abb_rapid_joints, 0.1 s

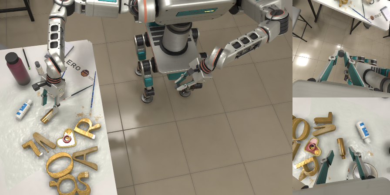R joints 68 101 -51 92 105 -83 -110, 500 -797 839, 26 -30 -92, -75 -66 0, 60. L joints 137 0 -103 77 -65 72 -38, 554 -171 956, -10 -45 -89, -99 -5 14, 23. Torso joints 142. Camera 1205 -577 2194, -44 17 -88, 21 97 8
T_ROB_R: MoveAbsJ [68.2,101.0,-51.2,92.1,104.6,-82.8,-110.2], vmax, fine, tool0;
T_ROB_R: g_MoveTo 60.3;
T_ROB_L: MoveAbsJ [137.5,-0.1,-103.4,76.9,-65.4,72.0,-38.0], vmax, fine, tool0;
T_ROB_L: g_MoveTo 22.9;
Set_torso [142.3];

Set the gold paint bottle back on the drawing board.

T_ROB_R: MoveAbsJ [68.1,100.7,-51.5,91.8,104.2,-82.2,-110.4], vmax, fine, tool0;
T_ROB_L: g_MoveTo 0.0;
